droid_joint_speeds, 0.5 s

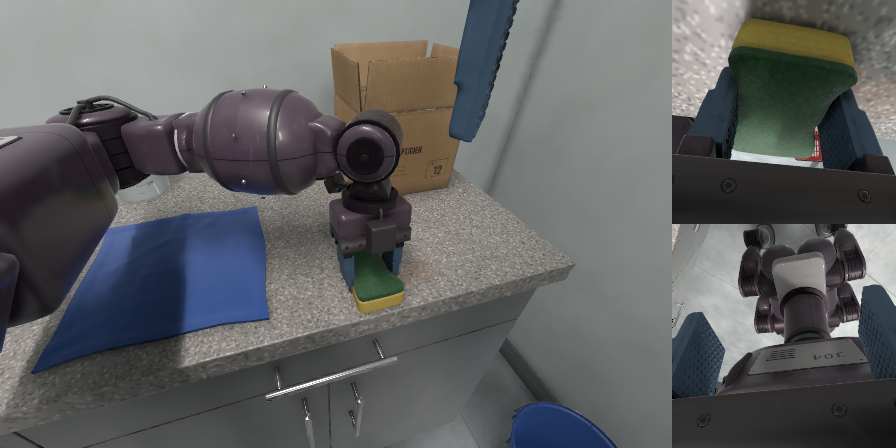R joints 128 40 -43 120 -61 114 -63, 459 1 299, 0 0 -100, 0 -100 0, 94. L joints 92 67 -56 122 91 -90 120, 592 144 27, -9 -10 -99, 70 -71 1, 54. Torso joints 105. Camera 304 41 339, 69 38 -61, 48 -88 0

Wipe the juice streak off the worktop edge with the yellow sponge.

[0.00, 0.00, 0.00, 0.00, 0.00, 0.00, 0.00, 0.00, 0.09, -0.21, -0.03, -0.22, -0.04, -0.06, -0.02, 0.44, 0.000]
